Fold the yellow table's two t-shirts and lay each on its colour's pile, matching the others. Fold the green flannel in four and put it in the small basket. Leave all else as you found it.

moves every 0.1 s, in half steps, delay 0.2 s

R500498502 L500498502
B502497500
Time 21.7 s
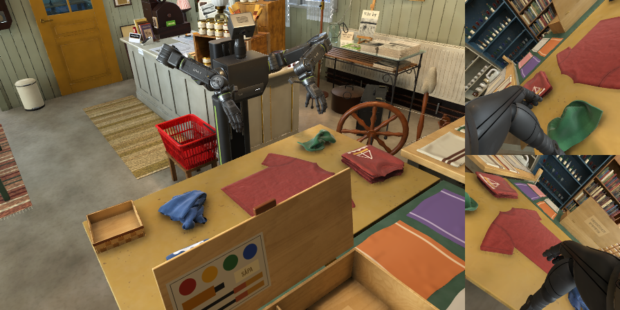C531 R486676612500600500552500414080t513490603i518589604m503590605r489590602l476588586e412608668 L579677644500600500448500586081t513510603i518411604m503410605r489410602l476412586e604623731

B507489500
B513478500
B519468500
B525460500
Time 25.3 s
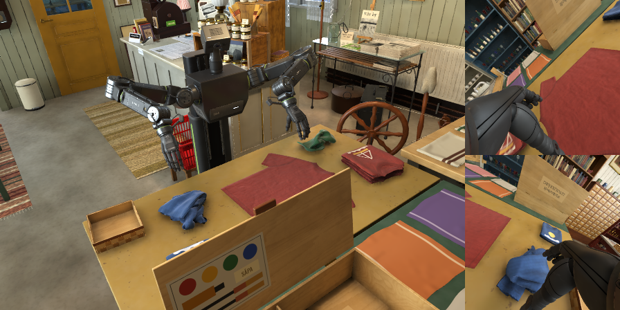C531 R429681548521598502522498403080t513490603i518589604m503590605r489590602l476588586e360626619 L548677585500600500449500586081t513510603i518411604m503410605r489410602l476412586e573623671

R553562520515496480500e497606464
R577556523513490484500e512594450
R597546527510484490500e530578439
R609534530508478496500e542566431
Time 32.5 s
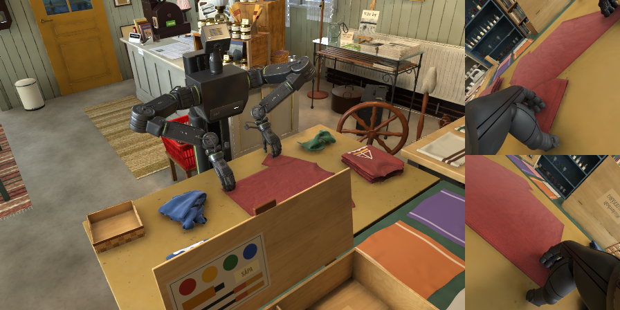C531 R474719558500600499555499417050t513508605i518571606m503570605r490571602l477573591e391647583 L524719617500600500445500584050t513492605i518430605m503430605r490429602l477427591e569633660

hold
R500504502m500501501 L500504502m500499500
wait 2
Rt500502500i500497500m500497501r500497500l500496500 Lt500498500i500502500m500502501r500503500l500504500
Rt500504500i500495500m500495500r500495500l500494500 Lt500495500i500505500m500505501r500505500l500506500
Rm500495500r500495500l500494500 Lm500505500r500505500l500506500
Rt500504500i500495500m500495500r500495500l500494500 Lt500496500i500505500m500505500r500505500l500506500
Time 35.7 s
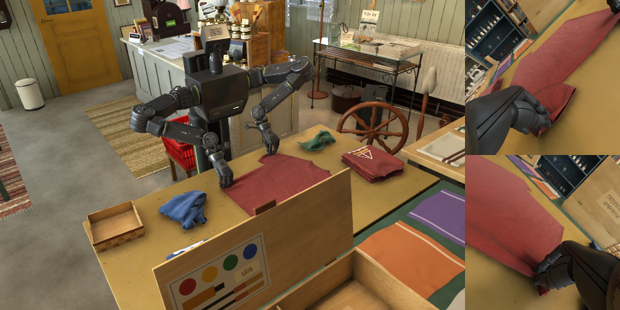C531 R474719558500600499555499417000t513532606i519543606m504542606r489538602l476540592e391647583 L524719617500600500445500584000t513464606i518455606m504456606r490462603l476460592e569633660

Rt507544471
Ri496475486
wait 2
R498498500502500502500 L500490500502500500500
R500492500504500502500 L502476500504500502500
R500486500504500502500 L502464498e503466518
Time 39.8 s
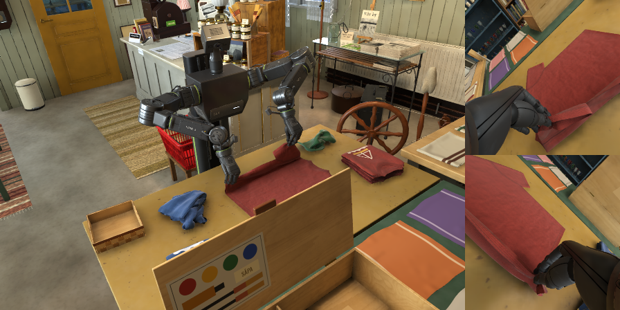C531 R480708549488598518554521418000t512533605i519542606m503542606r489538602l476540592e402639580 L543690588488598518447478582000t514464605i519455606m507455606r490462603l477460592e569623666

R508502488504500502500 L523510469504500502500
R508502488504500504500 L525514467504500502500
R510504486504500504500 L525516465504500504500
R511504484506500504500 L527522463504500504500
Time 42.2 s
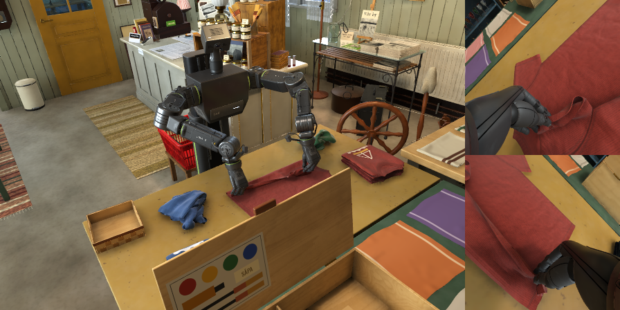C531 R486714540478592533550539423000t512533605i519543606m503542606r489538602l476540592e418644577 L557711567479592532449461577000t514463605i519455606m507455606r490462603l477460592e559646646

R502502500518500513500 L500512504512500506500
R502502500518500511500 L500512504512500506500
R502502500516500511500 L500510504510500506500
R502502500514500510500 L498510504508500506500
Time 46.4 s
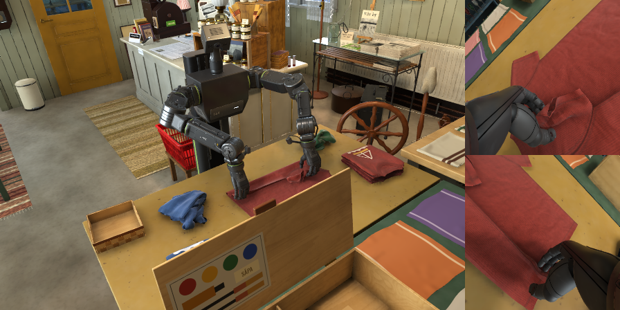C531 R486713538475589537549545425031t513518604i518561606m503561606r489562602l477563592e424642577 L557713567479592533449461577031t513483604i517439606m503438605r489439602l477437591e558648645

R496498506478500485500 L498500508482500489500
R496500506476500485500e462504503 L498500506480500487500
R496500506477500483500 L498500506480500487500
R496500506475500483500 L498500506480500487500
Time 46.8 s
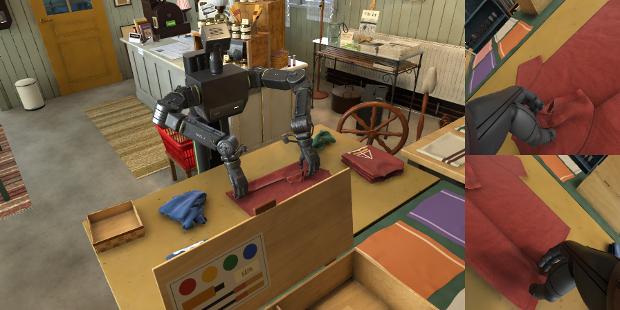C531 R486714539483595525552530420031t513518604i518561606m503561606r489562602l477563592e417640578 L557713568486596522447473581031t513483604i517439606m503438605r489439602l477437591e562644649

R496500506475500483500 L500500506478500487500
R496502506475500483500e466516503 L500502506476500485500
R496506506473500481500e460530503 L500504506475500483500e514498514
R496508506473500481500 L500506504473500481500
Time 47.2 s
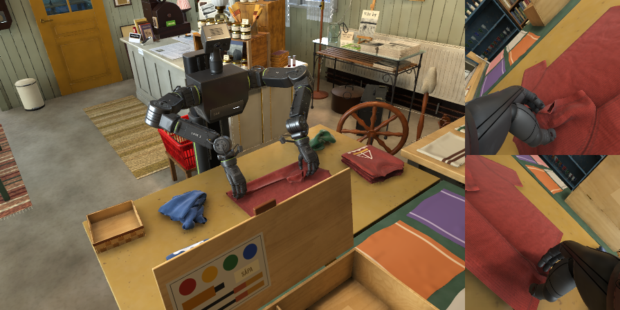C531 R486714539493599510554512417031t513518604i518561606m503561606r489562602l477563592e410641578 L557714568494599510446489583031t513483604i517439606m503438605r489439602l477437591e565641652

R496508504473500481500 L500506502473500481500e516516513
R498506504473500481500 L502504500473500483500e518530511
R500506502475500483500 L506504496474500485500
R506502492480500487500 L513502484480500489500
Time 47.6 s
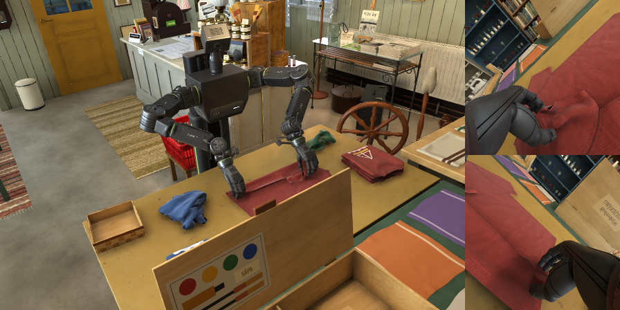C531 R485715539504600493554492416031t513518604i518561606m503561606r489562602l477563592e403646579 L558715567505600493445509583031t513483604i517439606m503438605r489439602l477437591e567640655

R515500478488500492500 L521502473488500492500
R523500463494500496500 L531500459492500496500
R532500453496500498500 L538500449
R534500451496500498500 L540498449496500498500
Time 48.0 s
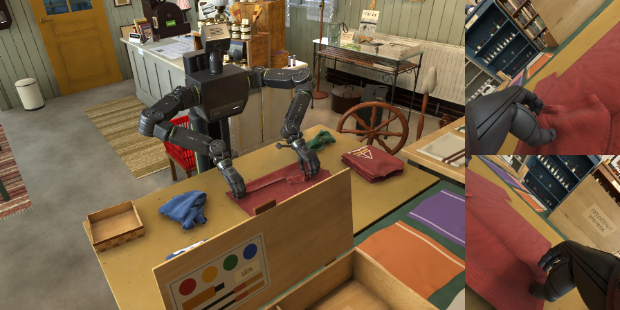C531 R487716536512598482553479418031t513518604i518561606m503561606r489562602l477563592e400650580 L560715563512598482446521582031t513483604i517439606m503438605r489439602l477437591e569645655

R534496453494500496500 L536498453496500496500e473518471
R527494459 L527494463
R523490467 L521490471496500498500
R521482475 L515484476
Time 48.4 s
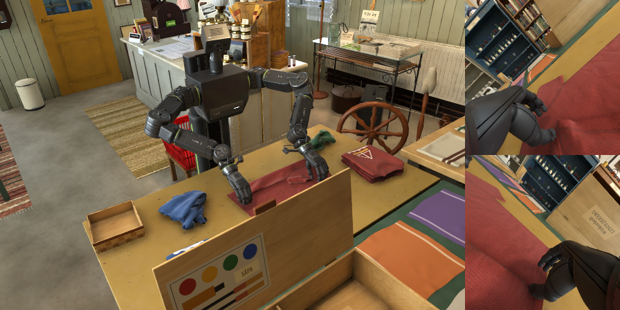C531 R493716527513597480553476419031t513518604i518561606m503561606r489562602l477563592e407651578 L567715554513597481447523581031t513483604i517439606m503438605r489439602l477437591e565649651

R519474477e530484497 L513476480
R517466481e526476499 L511468484
R515460482 L510462488
R513456484 L508460492
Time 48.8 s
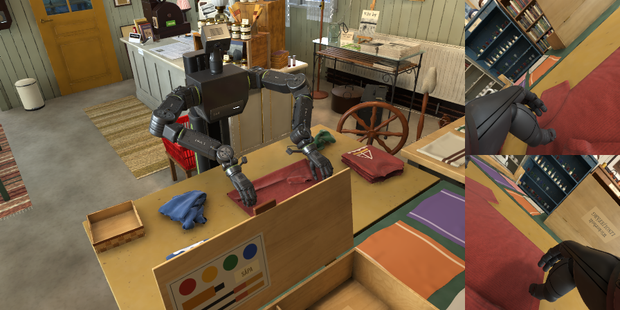C531 R496714522514597479553475419031t513518604i518561606m503561606r489562602l477563592e412650577 L570713550513597479447525581031t513483604i517439606m503438605r489439602l477437591e563649649

R512456486 L506460494
R508470492 L504470496
hold
hold
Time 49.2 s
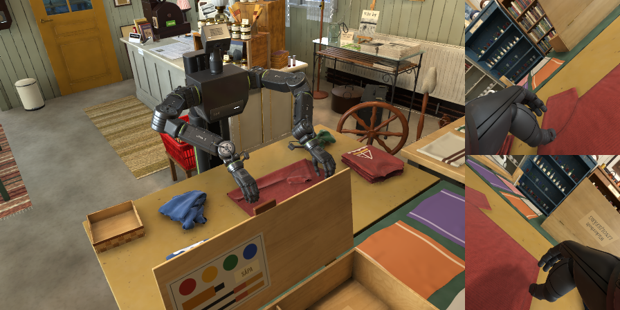C531 R499706518514597479553475419031t513518604i518561606m503561606r489562602l477563592e415646577 L571706547514597479447525581031t513483604i517439606m503438605r489439602l477437591e562647648

hold
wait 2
B503500500
B512499500
B523497500
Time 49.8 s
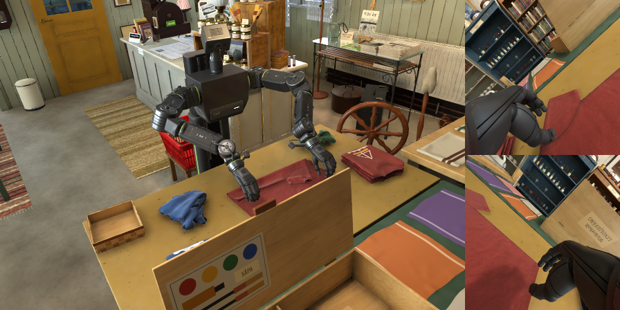C531 R499705518514597479553475419031t513518604i518561606m503561606r489562602l477563592e415645577 L571705547514597479447525581031t513483604i517439606m503438605r489439602l477437591e562647648

B533495500
B541495500
B544495500
B541495500
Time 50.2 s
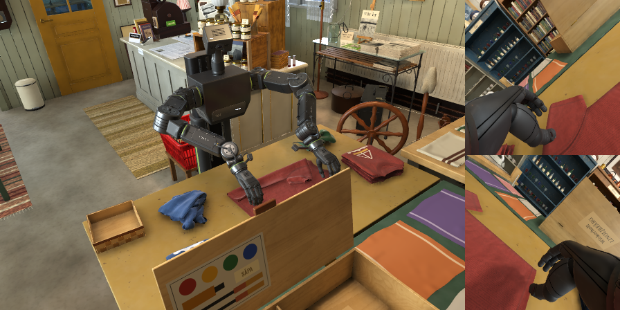C531 R503705510514597479553475419031t513518604i518561606m503561606r489562602l477563592e420646569 L575705539514597479447525581031t513483604i517439606m503438605r489439602l477437591e565647639

B535495500
B527496500
B515498500
hold
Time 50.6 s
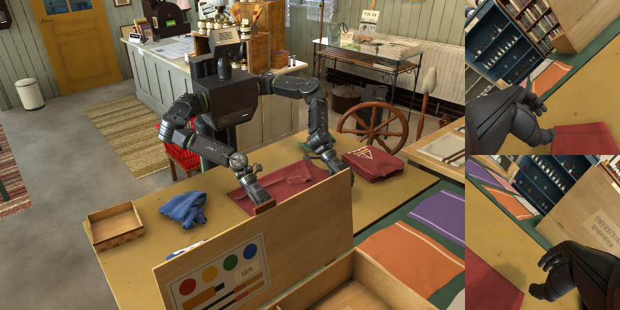C531 R511706492513597479553475419031t513518604i518561606m503561606r489562602l477563592e426645552 L583705521513597479447525581031t513483604i517439606m503438605r489439602l477437591e573646623

hold
R500502514504500502500t500498500i500502500m500502500r500502500l500502500 L500502508504500502500t500502500i500498500m500498500r500497500l500497500 B500500500
R502514514510500506500t500495500i500504500m500505500r500505500l500505500 L502516504510500506500t500505500i500495500m500496500r500495500l500496500
R503524516516500511500i500504500r500504500 L502526502516500511500l500496500
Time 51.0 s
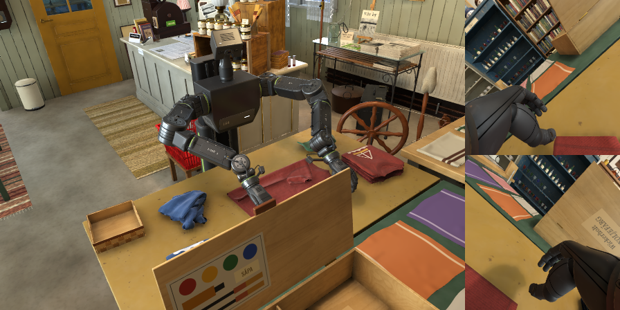C531 R512705490514597479553475419031t513518604i518561606m503561606r489562602l477563592e427645549 L584705519514597479447525581031t513483604i517439606m503438605r489439602l477437591e574646620

R503524524518500513500 L502526506518500513500
R503522532518500513500 L500522510518500513500
R503522532520498513500 L502524512518500513500
R501522526518498513500 L502522510518500511500
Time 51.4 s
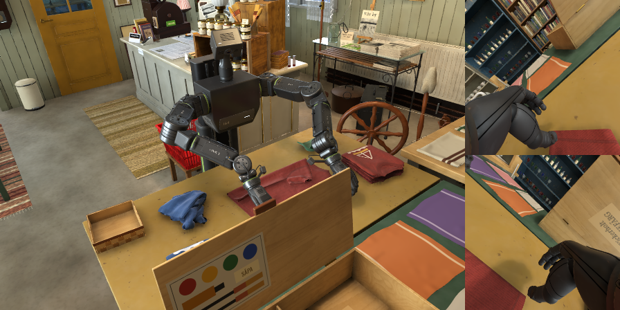C531 R512709492509599487554484417040t513513604i518565606m503566606r489566602l476567592e430645548 L584708519509599487446515583040t513487604i517434606m503435605r489434602l477432591e573649618

R501520522516500511500 L502520506516500511500
R501512516510500506500 L500512506
hold
hold
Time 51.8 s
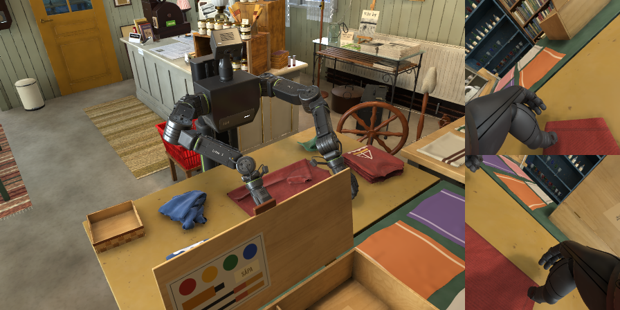C531 R512713497501600498555497417040t513513604i518566606m503566606r489566602l477568592e433645548 L584713520501600498445502584041t513487604i517434606m503434605r489434602l477432591e570653616

L500498504
hold
hold
hold
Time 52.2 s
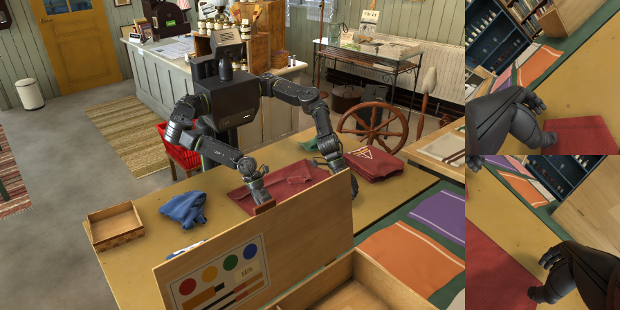C531 R512713498500600500555500416040t513513604i518566606m503566606r489566602l477568592e434645548 L584713521500600500445500584041t513487604i517434606m503434605r489434602l477432591e570654615

hold
R498502502 L500502504
R498508502 L500508504
R498514502 L500514502
R500518500 L500516502
R500518500 L500518502
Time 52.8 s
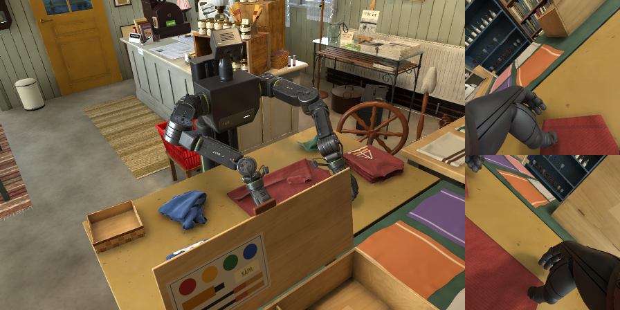C531 R512715498500600500555500416040t513513604i518566606m503566606r489566602l477568592e434646548 L584715521500600500445500584041t513487604i517434606m503434605r489434602l477432591e569654615

R500518502 L500518504
R500516502e510504500 L498516504
R500514502 L498514504
R500508502500500502500
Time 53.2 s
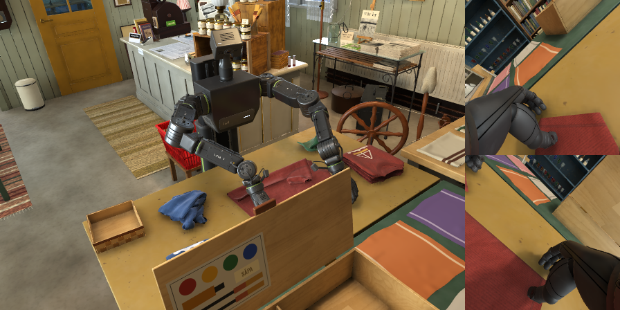C531 R512718498500600500555500416040t513513604i518566606m503566606r489566602l477568592e434647548 L584718520500600500445500584041t513487604i517434606m503434605r489434602l477432591e568657615

hold
hold
hold
R498502504t500505501i500494500m500494500r500495500l500494500 L498502504t500495500i500505500m500505500r500505500l500507500
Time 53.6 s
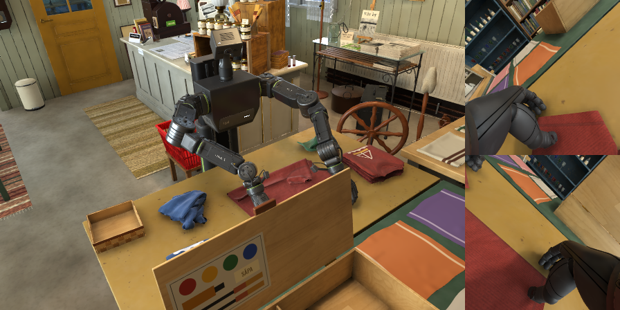C531 R512719498500600500555500416040t513513604i518566606m503566606r489566602l477568592e436647548 L584719520500600500445500584040t513487604i517434606m503434605r489434602l477432591e568658614

R496502506t500505501 L498502506
R496502508t500505500i500494500m500494500r500495500l500494500 L496502508i500506500m500505500r500505500l500506500
R496502506t500506500i500494500m500494500r500494500l500494500 L496502508t500496500i500506500m500505500r500505500l500506500
R496502506t500506500i500494500m500494500r500494500l500495500 L496502508t500496500i500506500m500505500r500505500l500506500
R496502506i500493500m500494500r500494500l501495500 L498502510t500496500i500506500m500505500r500505500l501505500
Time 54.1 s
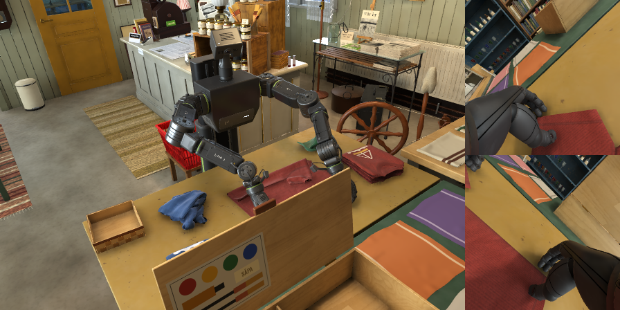C531 R512719498499600500555500416031t512516605i518560606m503560606r489561602l476562592e435647548 L584719521500600500445500584032t512484604i517439606m503439605r489439602l476439591e569658615

R496504508t500507499i500493499m500494499r500494500l501495500 L498502510t500496500i500506500m500505500r500506500l501505500
R496504508t500507499i500493499m500494499r500494500l500495500 L496502508t500496500i500506499m500505500r500506500l500505500
R496504508i500494500m500494500r500494500l500495500 L496502508t500497500i500506499m500505500r500506500l500504500
R496502506t500505500m500495500r500494500l500495500 L496502508t500497500i500505500m500505500r500506500l500504500
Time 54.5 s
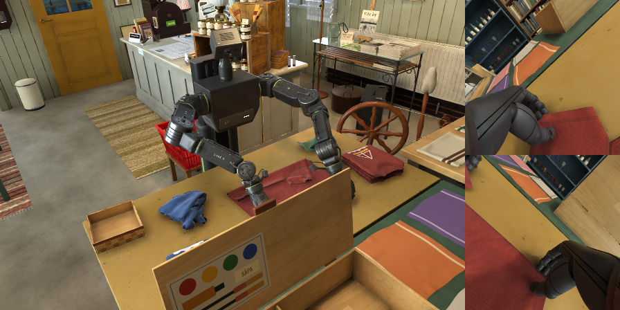C531 R511719499500600500555500416020t513520605i518553606m503554606r489555602l477556592e434647548 L583719522500600500445500584022t513480604i517446606m503445605r489444602l477445591e570657616

R494502506t500505500i500495500m500495500r500494500l500495500 L498502508t500497500i500504500m500505500r500506500l500504500
R494502508t501505500i500494499m500495500r500494500l500495500 L498500508t500497501i500504500m500505500r500506500l500504500
R494502508t500506500i500494499m500495500r500494500l500495500 L496500508t500497501i500505500m500505500r500506500l500504500
R496502508t500506500i500495499m500495500r500494499l500495500 L496502508t500496501i500505500m500505500r500506500l500505500
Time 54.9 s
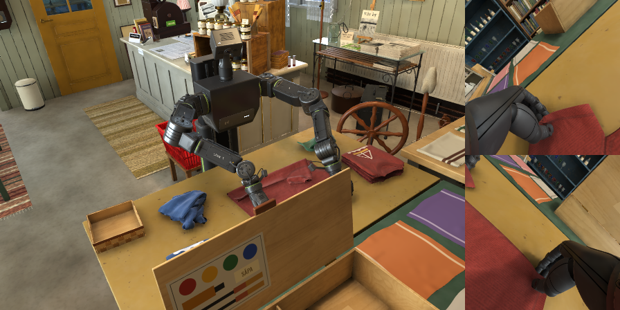C531 R511719500500600500555500417008t512526605i518546606m503547605r489547603l477549592e433647548 L582719523500600500445500584011t513475604i517452605m503451605r489452603l477451591e571656616

R496504508t500507499i500495498m500494499l500495500e500500500 L496502510t500495500i500506499m500505500r500505499l500505500e500494500
R496504508t500507499e498504500 L496502510t500494500m500506500l500505500
R496504506t502519493i498490496m501494497e498504500 Lt500494500i500504499
Rt504533483i497482491m502490494l501499500e500504500 Lt500494500
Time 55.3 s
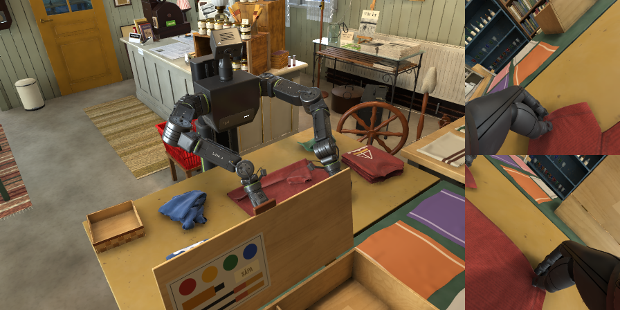C531 R510719501500600500555500416001t513529606i518542606m503543607r489539602l476542592e432646548 L582719524500600500445500584000t513470605i518458606m503457606r489460602l476457592e572655617

Rt506542472i497475486m502486491 Lt501489496i499508497m500505497
Rt506541473 Lt503473487i498516492m501510494
Lt506460475i496523487m502514492
Lt507457472i496525485m502514491
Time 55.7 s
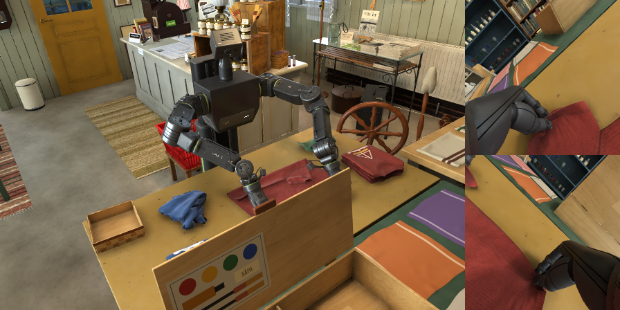C531 R509719502500600500555500416000t513531605i518543606m503542606r489538602l477540592e431646548 L581719525500600499445501584000t513468606i518458605m503459607r489461602l476460592e572654617

hold
hold
Lt506461473
hold
